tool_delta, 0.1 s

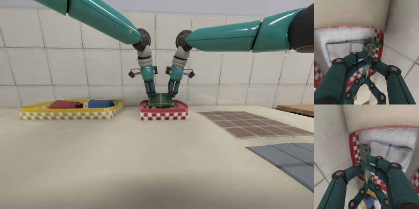R 64 59 534, -18 89 43, 4 44 -90, 0, tips 0 -6 143, 12 8 145, -12 7 145. L -23 58 528, 15 88 44, -4 -44 89, 0, tips 0 6 144, 12 -7 145, -12 -7 145. Base. Head -3 12. Camera 932, 0 21 98, 100 0 0

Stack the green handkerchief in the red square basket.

R500511505497500501500t500507497i500494498m500493497 L501490504504500500500t500492496i500507497m500506497 B500500500
